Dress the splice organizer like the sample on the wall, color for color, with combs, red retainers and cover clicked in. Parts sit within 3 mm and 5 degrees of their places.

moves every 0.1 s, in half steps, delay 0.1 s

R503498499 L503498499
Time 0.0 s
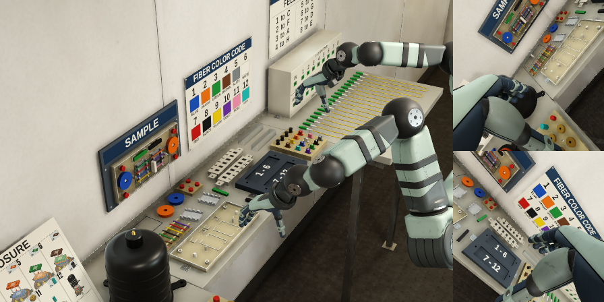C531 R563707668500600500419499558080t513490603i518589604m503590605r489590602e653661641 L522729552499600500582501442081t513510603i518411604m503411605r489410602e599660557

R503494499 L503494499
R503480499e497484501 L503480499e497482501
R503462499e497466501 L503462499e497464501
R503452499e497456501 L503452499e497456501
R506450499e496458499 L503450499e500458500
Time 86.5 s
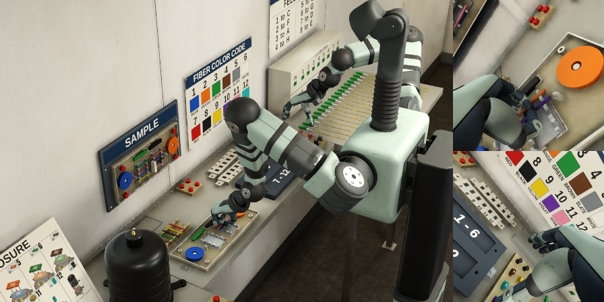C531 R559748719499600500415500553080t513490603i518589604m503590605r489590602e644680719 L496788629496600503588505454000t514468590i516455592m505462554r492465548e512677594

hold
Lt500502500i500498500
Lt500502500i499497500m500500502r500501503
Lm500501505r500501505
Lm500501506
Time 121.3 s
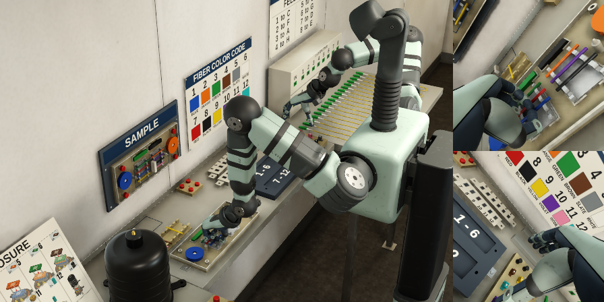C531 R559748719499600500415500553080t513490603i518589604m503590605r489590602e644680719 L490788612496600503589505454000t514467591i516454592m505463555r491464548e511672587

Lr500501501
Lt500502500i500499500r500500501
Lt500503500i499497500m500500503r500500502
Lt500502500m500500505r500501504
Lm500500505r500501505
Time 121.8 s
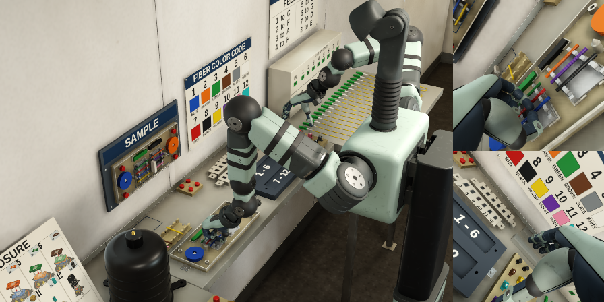C531 R559748719499600500415500553080t513490603i518589604m503590605r489590602e644680719 L490788612496600503589505454000t514470591i515452592m505463557r491466551e511672587

L501498498m500500502
L499486497500502500500m500500502
L496474499500508500500m500500502r500500501
L481478507500524500500r500500501
L464486515500544500500m500500502
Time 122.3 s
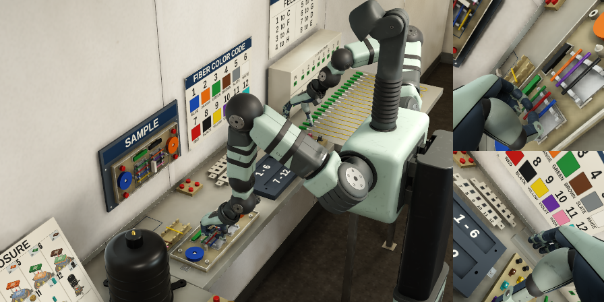C531 R560748719499600500415500553080t513490603i518589604m503590605r489590602e644680719 L488785613496600503585505447000t514470590i515451592m505463561r491466555e512669582

L453492517500562500500
L450496517502574501500
L453498520502578501500
L456496519500578500500
L459498518500578500500
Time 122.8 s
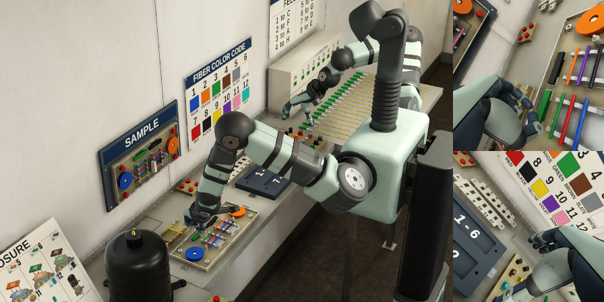C531 R559748719500600500415500553080t513490603i518589604m503590605r489590602e644680719 L475783619498600504535505406000t514470591i515451592m505464562r491466555e505675570

L459500518500576500500
L458502520500576500500
L455502521500576500500
L456504519500566500500
L461506515500554500500
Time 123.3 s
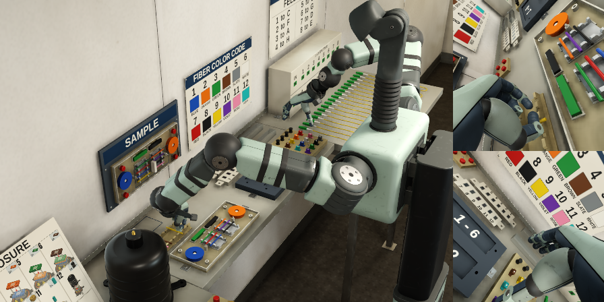C531 R559748719499600500415500553080t513490603i518589604m503590605r489590602e644680719 L463784624501600504466504406000t514470591i515451592m505464562r491466555e498695574

L475508510500538500500
L483510503501524503500
L493508500501512503500
L500506500
hold
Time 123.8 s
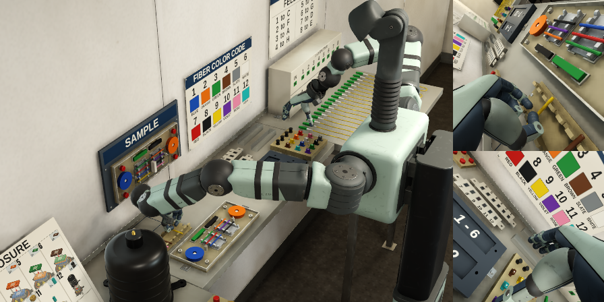C531 R559748719499600500415500553080t513490603i518589604m503590605r489590602e644680719 L458787626501600504447504415000t514470591i515451592m505464562r491466555e496710575

hold
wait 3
L504498498
hold
hold
L504504498
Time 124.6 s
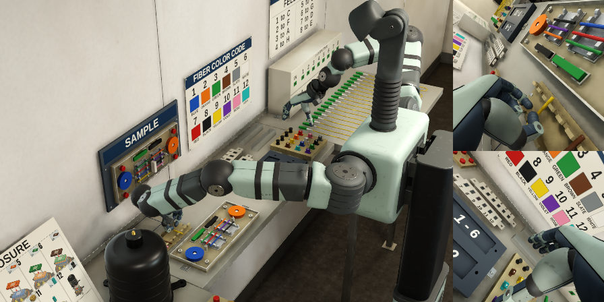C531 R559748719500600500415500553080t513490603i518589604m503590605r489590602e644680719 L458787626501600504448503415000t514470591i515451592m505464562r491466555e496710575

L504510498
L504510498
L504508498
L503506499
L503504499
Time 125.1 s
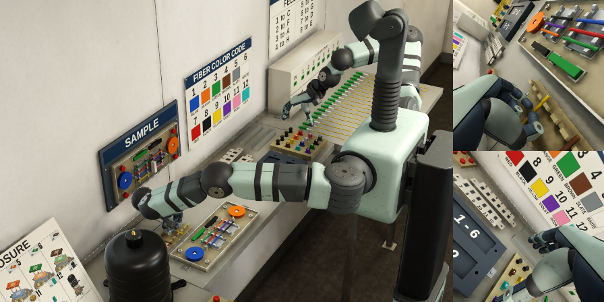C531 R559748719500600500415500553080t513490603i518589604m503590605r489590602e644680719 L458790626501600504448503415000t514470591i515451592m505464562r491466555e496712576

hold
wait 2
Lt500497500i500504500
Lt501495500i501505500
Lt500495500i501506499
Lt500501500i500501499
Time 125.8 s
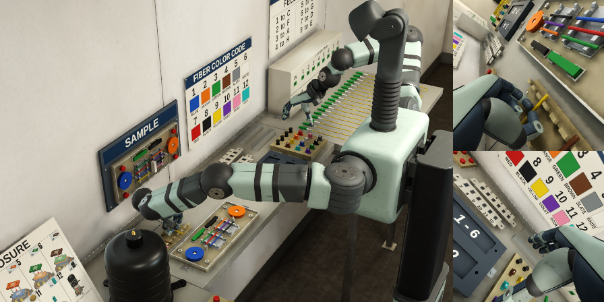C531 R559748719499600500415500553080t513490603i518589604m503590605r489590602e644680719 L458790626501600504448503415000t515468591i516454592m505464562r491466555e496712576

L504496498t500499498i500502498m500500499
L504494498t501497497i501503497m500500497r500500497
L505486496501494498500
L511474495501486498500i501504498m500500497
L524470489501472498500t500497499m500500497r500500498
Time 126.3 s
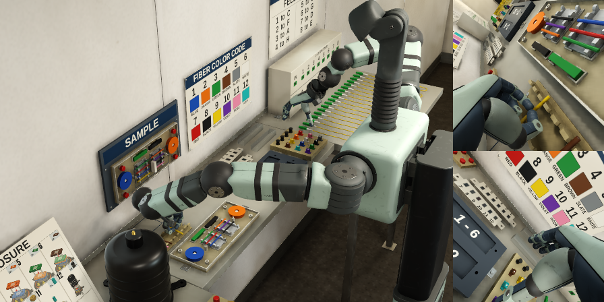C531 R559748719500600500415500553080t513490603i518589604m503590605r489590602e644680719 L459788626502600504450504413000t515468590i516455591m506463559r491466553e496707575

L541476482501456496500r500500498
L550482475502442494500m500500497r500500498
L551488474503436492500
L549496473503434492500m500500498r500499498e522436485
L548500474501434491500e520448487
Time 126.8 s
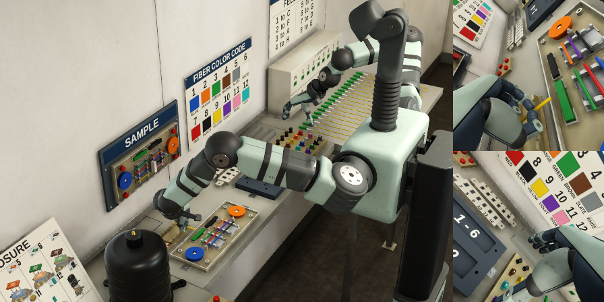C531 R560748719499600500415500553080t513490603i518589604m503590605r489590602e644680719 L470783621504600507497507400000t515468590i516455591m506463555r491466550e502683571

L546500478500434493500
L546500478502434494500
L547498476502434494500
L550498475503434492500
L550500475502438494500
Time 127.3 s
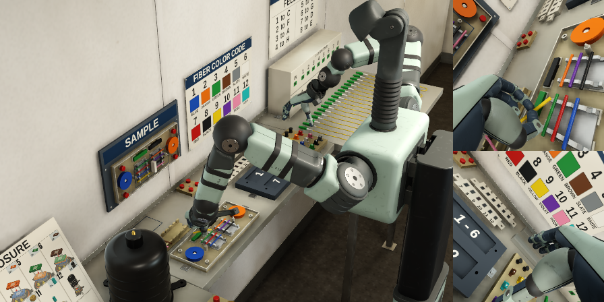C531 R559748719500600500415500553080t513490603i518589604m503590605r489590602e644680719 L482783615505599512556507418000t515468590i516455591m506463555r491465549e506673568

L547502476501446496500
L539502480501458496500
L529506485502472497500
L517508492501484498500
L508508496
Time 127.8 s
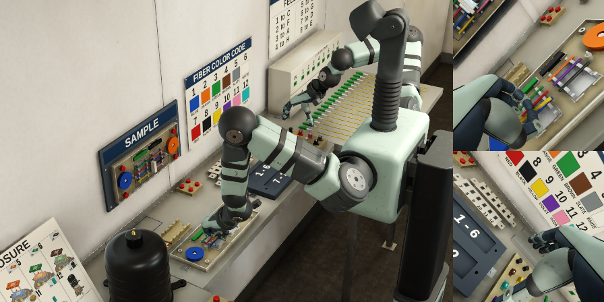C531 R559748719499600500415500553080t513490603i518589604m503590605r489590602e644680719 L492784610504599516584505446000t515468590i516455591m506463555r491465549e508671572

L504506498
L501502498500500500500
hold
hold
hold
hold
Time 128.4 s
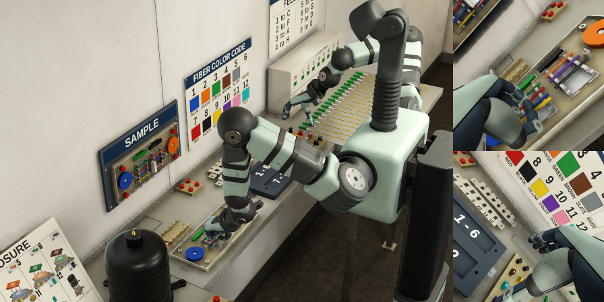C531 R559748719499600500415500553080t513490603i518589604m503590605r489590602e644680719 L493785610504599516585505448000t515468590i516455591m506463555r491465549e508672572

L499500497
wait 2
L501506498504500498500
L501510498505500496500
L501512496504500498500
L499510497
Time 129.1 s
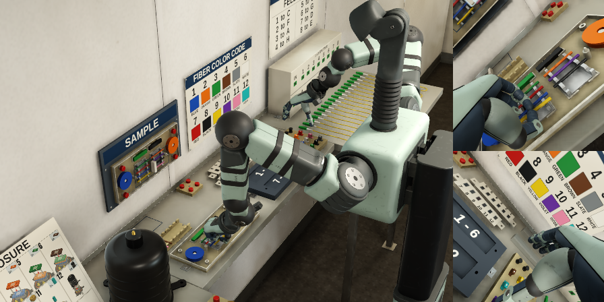C531 R559748719499600500415500553080t513490603i518589604m503590605r489590602e644680719 L492787610506598518585504448000t515468590i516455591m506463555r491465549e506675570

L501506498
L503504499
hold
hold
hold
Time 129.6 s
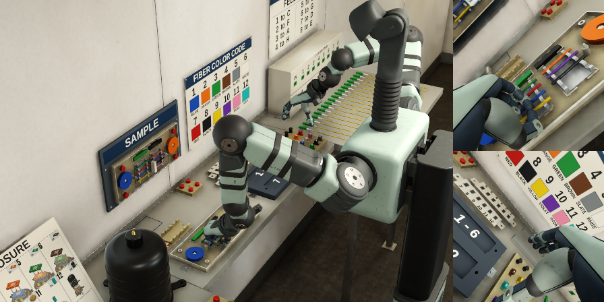C531 R559748719499600500415500553080t513490603i518589604m503590605r489590602e644680719 L492789610506598518585505448000t515468590i516455591m506463555r491465549e505676570

hold
Lt500498499i500502499
Lt500500499i500501500
Lt500501500i500499500
hold
Lt500502500i500498500
Li500497500m500500502r500500502
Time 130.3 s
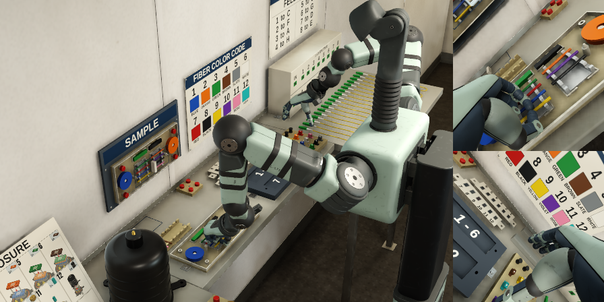C531 R559748719499600500415500553080t513490603i518589604m503590605r489590602e644680719 L492789610506598518585505448000t515469590i516454591m506463555r491465549e505676570

Li499497500m500500504r500501504
hold
L499492497500498500500
L499478497
L487474498499486497500m500500502r500500501
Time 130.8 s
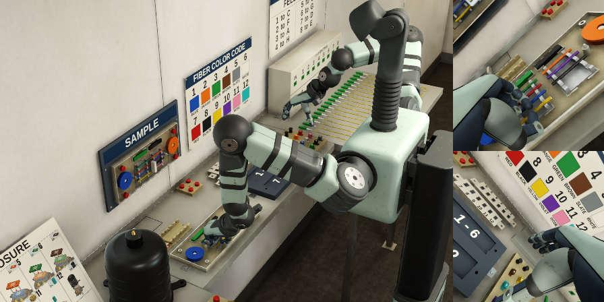C531 R559748719500600500415500553080t513490603i518589604m503590605r489590602e644680719 L492787610506598518586505449000t515470590i515451591m506464558r491466553e506674570

L462480499497466493500r500500502
L443488499495450489500
L435494500493436488500m500500502r500500502
L435496500493428488500
L438496500494426487500m500500502
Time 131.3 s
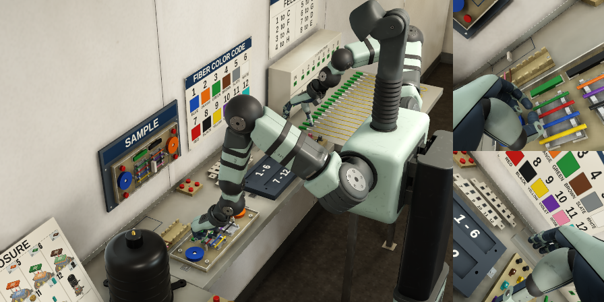C531 R559748719500600500415500553080t513490603i518589604m503590605r489590602e644680719 L480784610507598517599496487000t515470590i515451591m506464561r491466555e514668587

L439498498494426487500
L440498496494426487500
L440500496493428488500
L437502497493428488500
L439504498494432487500
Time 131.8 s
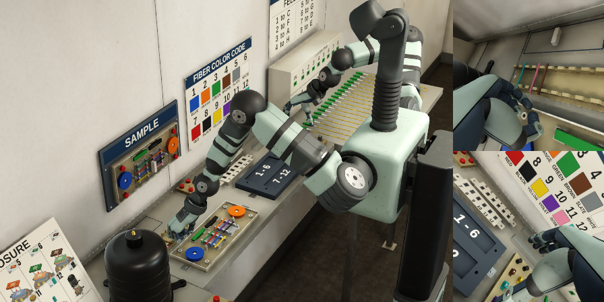C531 R559748719499600500415500553080t513490603i518589604m503590605r489590602e644680719 L463784610508598517584485552000t515470590i515451591m506464562r491466555e513676596

L442504497496442488500
L453508498496456492500
L469512496496472495500
L485512497499484497500
L495508497
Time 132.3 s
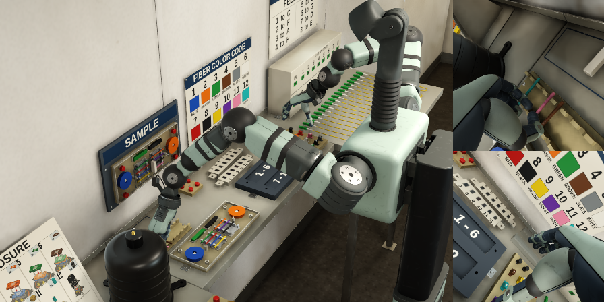C531 R559748719499600500415500553080t513490603i518589604m503590605r489590602e644680719 L450786610509598517553481583000t515470590i515451591m506464562r491466555e509689600

hold
hold
hold
L501506498
L501512498
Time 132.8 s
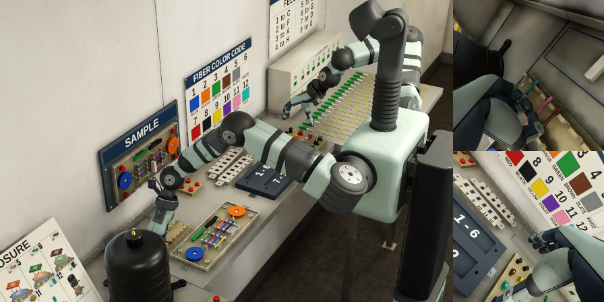C531 R559748719499600500415500553080t513490603i518589604m503590605r489590602e644680719 L450787610509598517552481583000t515470590i515451591m506464562r491466555e509690600

L501512498
L501510498
L501506498
L501504498
hold
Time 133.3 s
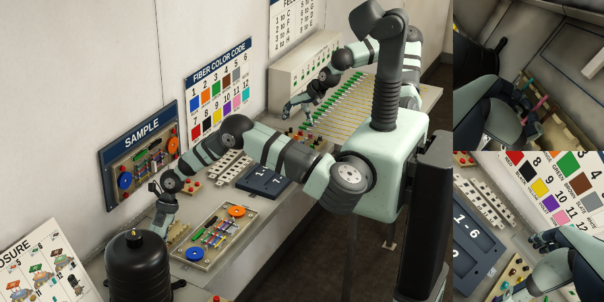C531 R559748719499600500415500553080t513490603i518589604m503590605r489590602e644680719 L450790611509598517552481583000t515470590i515451591m506464562r491466555e508692601

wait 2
Lt500497500i500503500
Lt500496500i500504500
Li501505500
Lt500496501i501505500
L502496497t500501500i500501500
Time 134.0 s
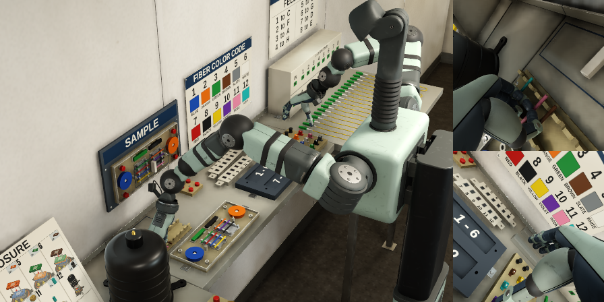C531 R559748719499600500415500553080t513490603i518589604m503590605r489590602e644680719 L450790610509598517552481583000t515467591i516455592m506464562r491466555e508692601

L502494497t500499498i500502498m500500499r500500499
L506486499500504500500t501497497i501503497m500500497r500500497
L515472503501512503500i501503498
L536468507501528506500t501495498i501504498m500500497
L565476514503548509500i500503499m500500497r500500498
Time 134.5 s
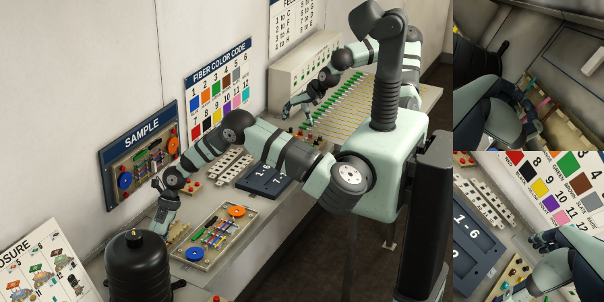C531 R559748719500600500415500553080t513490603i518589604m503590605r489590602e644680719 L453785612508598517561482577000t515468590i516455591m506464559r491466553e511684600

L582486521505562511500r500500498
L581492520505566511500t500496498m500500497r500500498
L574498518504568512500
L569500519504568512500i501504498m500500498r500499498
L567500518505566511500
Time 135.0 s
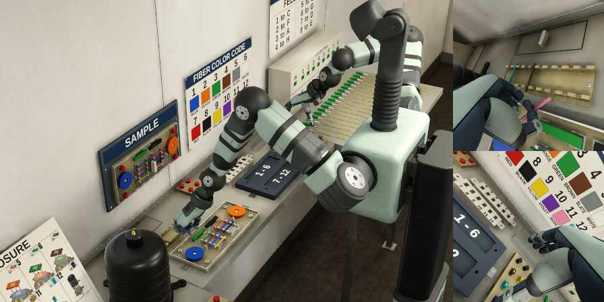C531 R560748719499600500415500553080t513490603i518589604m503590605r489590602e644680719 L474783618507599515596489527000t515467590i516455592m506464556r491466550e519671599

L568500516505566511500
L571500516506566513500m500499499r500499499
L574500518506566513500
L573500520505562511500
L568500516504554508500
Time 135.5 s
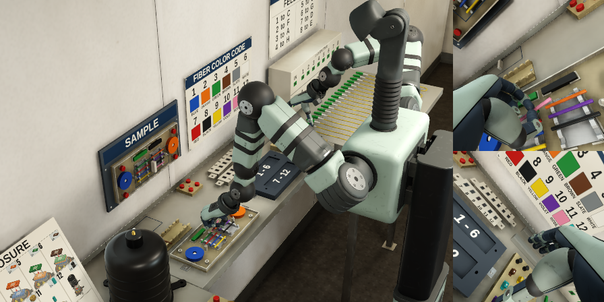C531 R560748719499600500415500553080t513490603i518589604m503590605r489590602e644680719 L493783623505599515594501467000t515467590i516455592m506463554r491464548e519668596

L554504512503540507500
L538508508502524504500
L521508504502512501500
L509506501
L504506498
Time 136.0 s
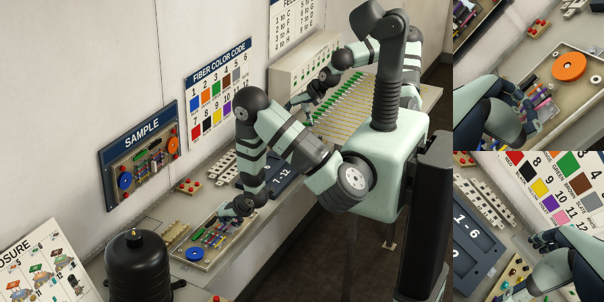C531 R559748719499600500415500553080t513490603i518589604m503590605r489590602e644680719 L502785626504599516585505448000t515467590i516455592m506463554r491464548e516670594

hold
L499500497
hold
L499498497
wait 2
L501504498503500499500
L501510498506498499500
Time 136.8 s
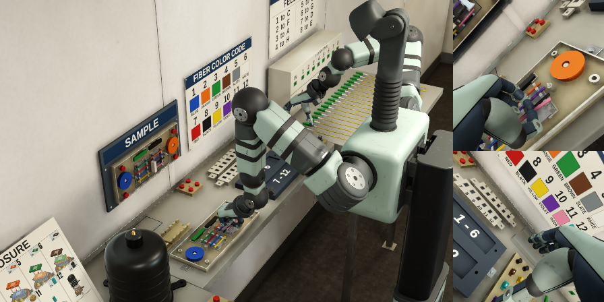C531 R559748719499600500415500553080t513490603i518589604m503590605r489590602e644680719 L502786626504599516585505448000t515467590i516455592m506463554r491464548e515671594

L501512496
L501510496
L501508498
hold
L501502498
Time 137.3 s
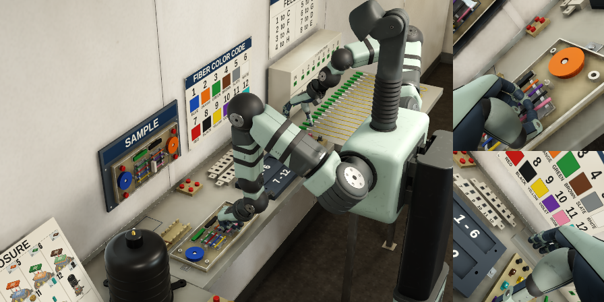C531 R559748719499600500415500553080t513490603i518589604m503590605r489590602e644680719 L502788626505598518586505449000t515467590i516455592m506463554r491464548e513674594

hold
hold
hold
Lt501497499i500503499
Lt500499500i500501500
Lt500501500i500499500
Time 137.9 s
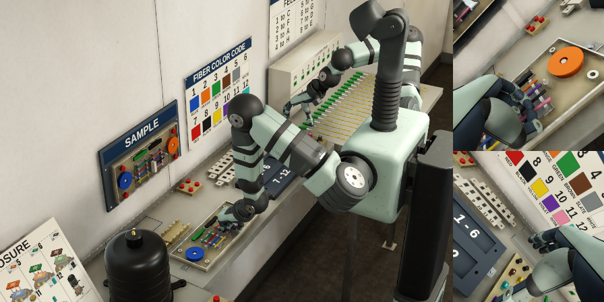C531 R559748719499600500415500553080t513490603i518589604m503590605r489590602e644680719 L502789626505598518586505449000t515467590i516455592m506463554r491464548e513674594

hold
Lt500501500i500498500
Lt500502500i500498500
Li500497500
Lt500501500
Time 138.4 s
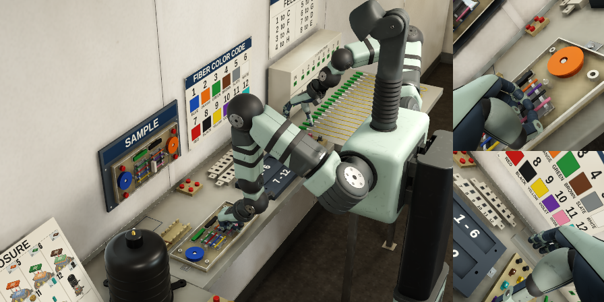C531 R559748719499600500415500553080t513490603i518589604m503590605r489590602e644680719 L502789626505598518586505449000t514470590i516453591m506463554r491464548e513674594

L501498498i500497501
L501494498
L501486498
L499476502i499499500m500501503r500501502
L496466507i499500500m500500505r500501504
L489464517m500501506r500501505
